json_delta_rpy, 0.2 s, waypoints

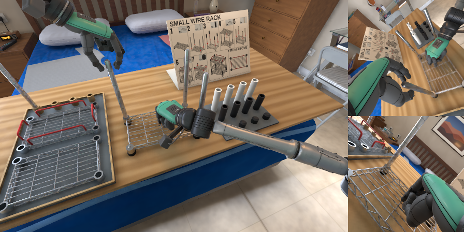R 524 99 233, 28 28 -92, 64 66 40, 0, tips 21 44 80, 17 51 125, 6 44 74, -10 40 66, -22 38 60. L 544 239 446, -1 1 -100, -52 85 1, 26, tips 15 -26 124, 24 -67 125, 6 -67 126, -10 -41 61, -22 -40 56. Base. Head 6 39. Camera 141 8 683, 68 8 -73, 10 -100 -1

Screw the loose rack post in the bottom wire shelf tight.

{"right": {"position": {"x": 0.1, "y": -2.1, "z": -16.5}, "rotation": {"roll": -1.2, "pitch": 1.1, "yaw": -0.2}, "thumb": {"thumb_x": 0.3, "thumb_y": 0.0, "thumb_z": 0.2}, "index": {"index_x": 0.1, "index_y": 0.2, "index_z": -0.2}, "middle": {"middle_x": -0.1, "middle_y": -0.1, "middle_z": 0.5}, "ring": {"ring_x": 0.0, "ring_y": 0.0, "ring_z": -0.1}, "little": {"little_x": 0.0, "little_y": 0.0, "little_z": -0.1}}, "left": {"position": {"x": 2.2, "y": -0.8, "z": -1.3}, "rotation": {"roll": 0.0, "pitch": 0.0, "yaw": 25.5}, "grip": 0.28, "thumb": {"thumb_x": 0.0, "thumb_y": -0.1, "thumb_z": -0.1}, "index": {"index_x": 0.0, "index_y": -0.4, "index_z": 0.0}, "middle": {"middle_x": 0.0, "middle_y": -0.3, "middle_z": 0.0}, "ring": {"ring_x": 0.0, "ring_y": 0.0, "ring_z": 2.0}, "little": {"little_x": 0.0, "little_y": 0.0, "little_z": 2.0}}, "base": {"forward": 0.0, "left": -0.2, "turn_left": 0.0}}
